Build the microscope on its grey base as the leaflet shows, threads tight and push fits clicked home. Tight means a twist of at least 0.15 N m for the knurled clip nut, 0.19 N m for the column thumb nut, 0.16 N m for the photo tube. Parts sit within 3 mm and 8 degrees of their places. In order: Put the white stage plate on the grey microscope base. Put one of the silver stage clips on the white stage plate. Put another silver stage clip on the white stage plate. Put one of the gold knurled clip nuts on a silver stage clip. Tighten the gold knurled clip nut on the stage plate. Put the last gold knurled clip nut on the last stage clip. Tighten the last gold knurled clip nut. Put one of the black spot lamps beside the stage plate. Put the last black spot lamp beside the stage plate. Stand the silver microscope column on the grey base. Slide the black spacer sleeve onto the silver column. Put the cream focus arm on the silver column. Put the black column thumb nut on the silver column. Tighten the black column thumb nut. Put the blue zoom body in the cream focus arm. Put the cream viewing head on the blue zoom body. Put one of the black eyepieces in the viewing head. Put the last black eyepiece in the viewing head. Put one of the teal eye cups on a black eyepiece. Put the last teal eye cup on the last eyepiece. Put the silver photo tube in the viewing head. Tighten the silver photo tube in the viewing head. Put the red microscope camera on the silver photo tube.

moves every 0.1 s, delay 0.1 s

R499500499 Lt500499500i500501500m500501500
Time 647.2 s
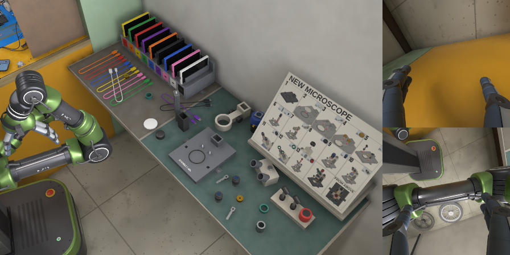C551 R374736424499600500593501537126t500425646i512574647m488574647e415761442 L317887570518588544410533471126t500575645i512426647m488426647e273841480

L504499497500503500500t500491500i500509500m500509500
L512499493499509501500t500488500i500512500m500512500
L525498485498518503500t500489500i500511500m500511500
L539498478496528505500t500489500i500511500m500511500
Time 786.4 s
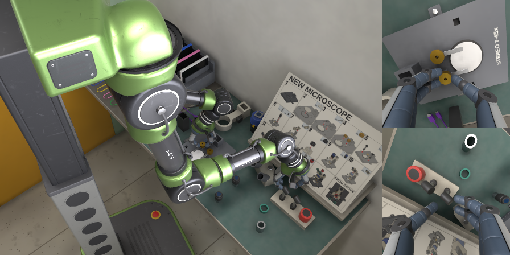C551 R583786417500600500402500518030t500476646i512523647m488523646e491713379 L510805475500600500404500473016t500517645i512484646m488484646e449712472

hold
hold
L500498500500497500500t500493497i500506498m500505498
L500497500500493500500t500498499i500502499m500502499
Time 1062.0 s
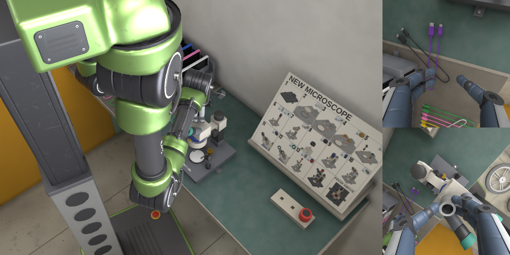C551 R506748465502600500490501400021t500481645i512518646m488520647e476703366 L475790520512598514435518426038t500528646i512473646m488473647e424703466

R499500500499459500500t500498500i500502500m500502500
R499500500499444500500
R498499500499438500500
R498499499499436500500
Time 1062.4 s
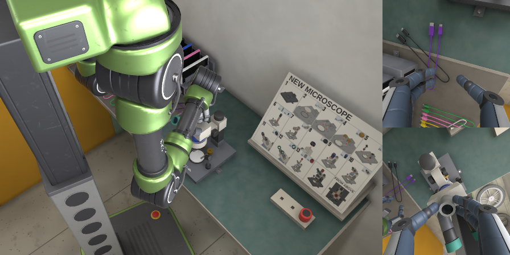C551 R506749465502600499536499407026t500478645i512520647m488522647e477703369 L475790520512598514435518426038t500528646i512473646m488473647e424703466

R498499499500436500500
R499499499500435501500
R499499499499439501500
R499499499499457501500t500501499
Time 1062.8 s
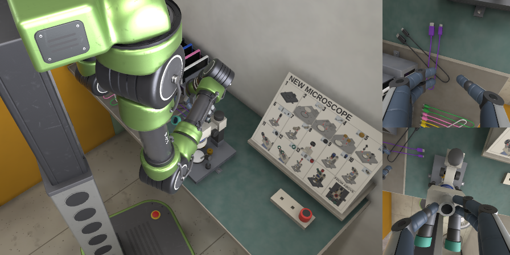C551 R505748465503600501591498458026t500478645i512520647m488522647e481703379 L475790520512598514435518426038t500528646i512473646m488473647e424703466

R499499499499477501500
hold
hold
hold
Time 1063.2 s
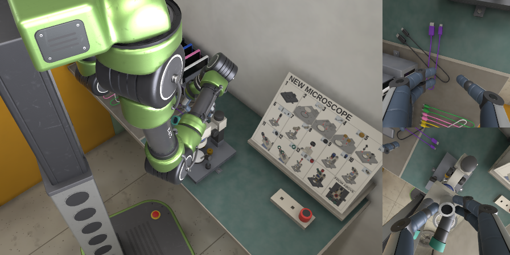C551 R505748465501600500599499485026t500478644i512520647m488522647e484702385 L475790520512598514435518426038t500528646i512473646m488473647e424703466

Rt500501500
R500499499500501500500t500498501i500499500m500499500
R500499499500502500500t500501500i500497499m500496499
Rt500506499i500493498m500492498
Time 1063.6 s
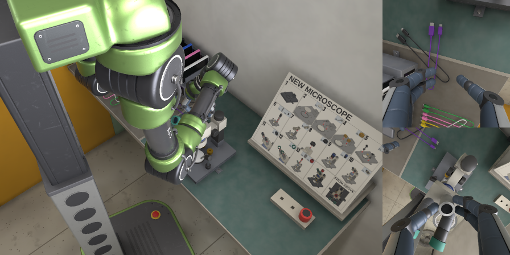C551 R505748465501600500599499485026t500477644i512520646m488522647e485702385 L475790520512598514435518426038t500528646i512473646m488473647e424703466

Rt500511497i500491497m500490497
R499500499501512499500
R500500499501531499500t500511497i500492498m500491497
R500500499501548500500
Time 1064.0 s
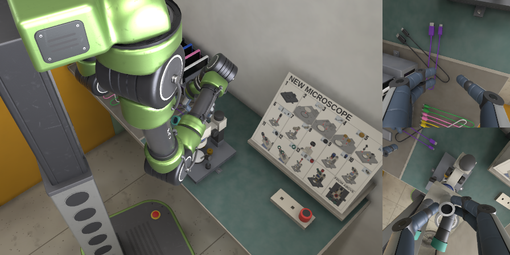C551 R505748465502600500596498471021t500480644i512517646m488519646e483702383 L475790520512598514435518426038t500528646i512473646m488473647e424703466

R500499500501558500500
R500499500502562500500
R500499500502564500500
R500500500503564500500
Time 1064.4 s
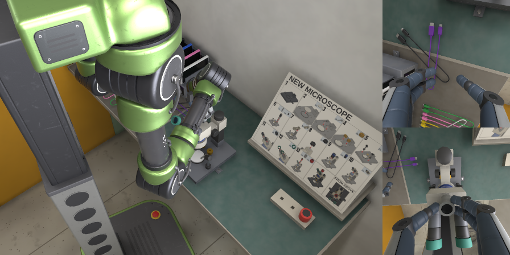C551 R506748465502600499561498421021t500480644i512516646m488519646e480703375 L475790520512598514435518426038t500528646i512473646m488473647e424703466

R500499500503564500500
R500499500503552500500
R499499501502532500500
hold
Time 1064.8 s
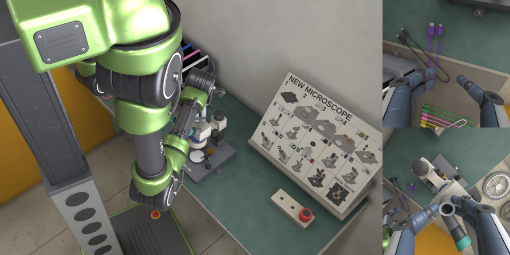C551 R506748465502600500497500400021t500480644i512517646m488519646e476703367 L475790520512598514435518426038t500528646i512473646m488473647e424703466

hold
hold
hold
R499500500500499500500t500507498i500493498m500492498
R499500500500495500500t500502499i500498499m500497499
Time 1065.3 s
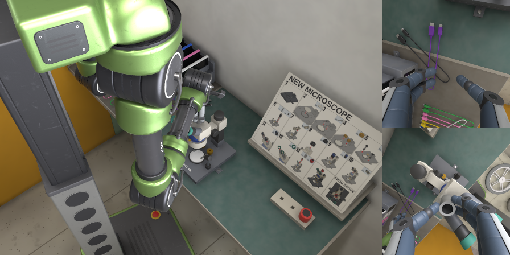C551 R506748465502600500490500400021t500481644i512517646m488520646e476703366 L475790520512598514435518426038t500528646i512473646m488473647e424703466

R499500499500478500500t500499500i500501500m500501500
R499500499499459500500t500498500i500502500m500502500
R499500500499445500500
R498499500499438500500t500499500
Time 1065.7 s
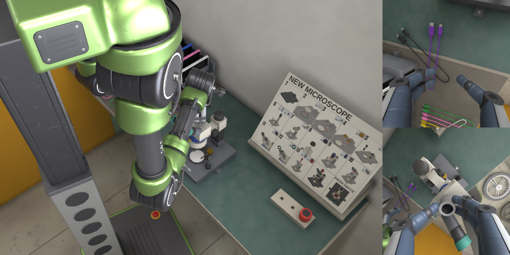C551 R506748465502600500511499401024t500479645i512519647m488521646e476703367 L475790520512598514435518426038t500528646i512473646m488473647e424703466

R498499500499436500500
R498499499499435501500
R499499499499436501500i500501500
R499499499499439501500
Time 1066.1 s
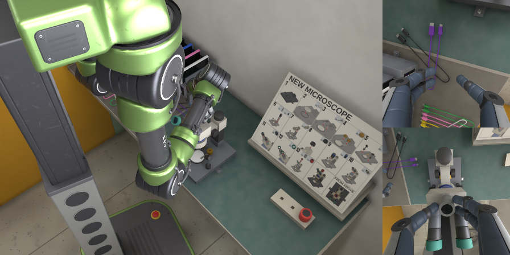C551 R506749465503600500575498434026t500478645i512520646m488522647e480703376 L475790520512598514435518426038t500528646i512473646m488473647e424703466

R499498499500457501500
R499498499500477501500
R499499499t500501500
hold
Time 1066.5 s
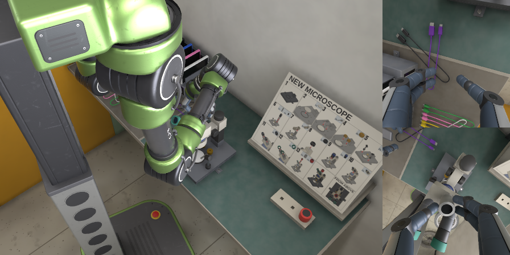C551 R505748465502600501599499483027t500477645i512521647m488522647e484702384 L475790520512598514435518426038t500528646i512473646m488473647e424703466

hold
hold
R500500499500501500500t500498501i500496500m500495500
R500500499500502500500
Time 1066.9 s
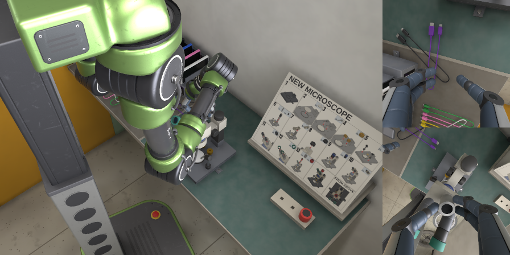C551 R505748465501600501599499485026t500477645i512520647m488521647e484702385 L475790520512598514435518426038t500528646i512473646m488473647e424703466

Rt500500501i500499500m500499500
R499499499500505500500t500506499i500498499m500497499
R499499499500521499500t500508497i500497498m500496498
R500500499501539500500t500505498i500498499m500497499
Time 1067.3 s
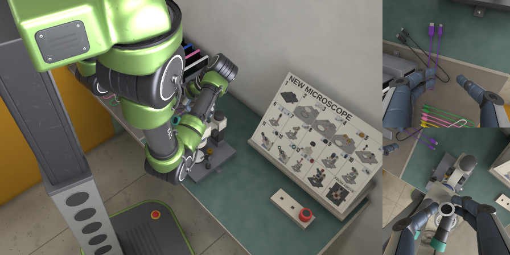C551 R505748465501600500598499481023t500478645i512518646m488520647e484702385 L475790520512598514435518426038t500528646i512473646m488473647e424703466

R500500499501554500500t500505498i500497499m500495498
R500499499502561500500t500506498i500496499m500494498
R500499499502563500500t500507498i500495499m500493498
R499499499502564500500t500508497i500495498m500492497
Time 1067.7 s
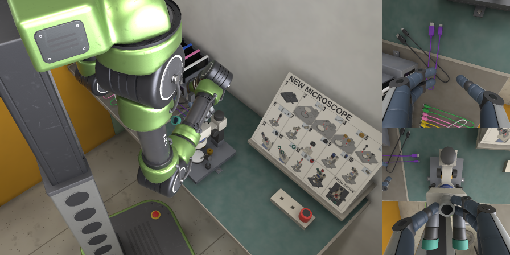C551 R506749465502600499569498427022t500479645i512517646m488520646e480703377 L475790520512598514435518426038t500528646i512473646m488473647e424703466

R499499500502564500500t500510497i500494498m500491497
R499499500503561500500
R499498501503543500500t500511497i500493498m500490497
Rt500510497
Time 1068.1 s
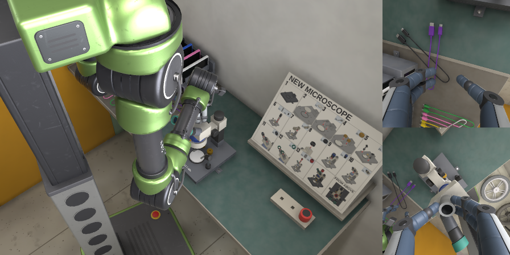C551 R506749465501600499502499400021t500480644i512516646m488520646e477703368 L475790520512598514435518426038t500528646i512473646m488473647e424703466

R499498501501508499500m500489497
hold
hold
hold
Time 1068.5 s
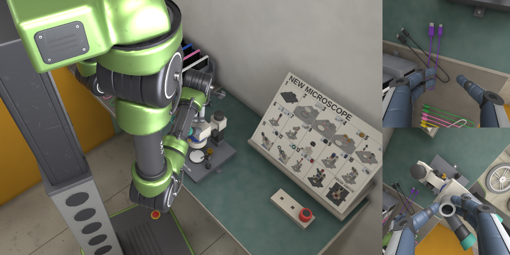C551 R506748465502600500490501401021t500481645i512517646m488520646e476703366 L475790520512598514435518426038t500528646i512473646m488473647e424703466

R499499500500498500500t500505499i500496499m500494499
R499499500500494500500t500499500i500499500m500499500
R499499499499478500500t500498500i500501500m500501500
R498500499499459499500t500498500i500502500m500502500
R498500500499445499500
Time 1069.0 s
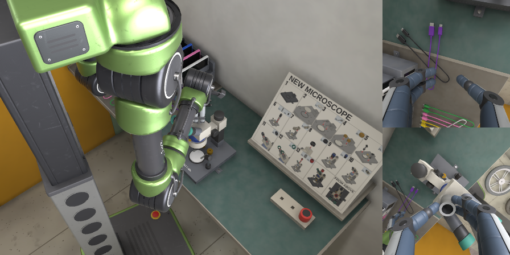C551 R506748465501600500503500400024t500478645i512519646m488521647e476703367 L475790520512598514435518426038t500528646i512473646m488473647e424703466

R499499500499438500500m500501500
R499499500499436500500
R499499500500435500500
R499499499500435500500
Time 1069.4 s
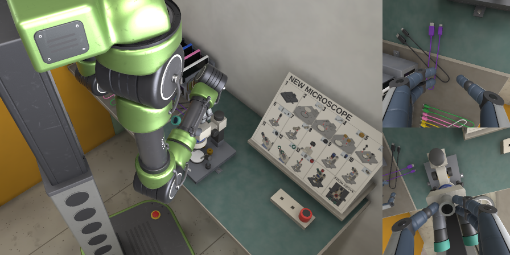C551 R506749465502600499561498421026t500478645i512520646m488523647e479703374 L475790520512598514435518426038t500528646i512473646m488473647e424703466

R499499499499439501500
R499499499499457501500
hold
Rt500500499
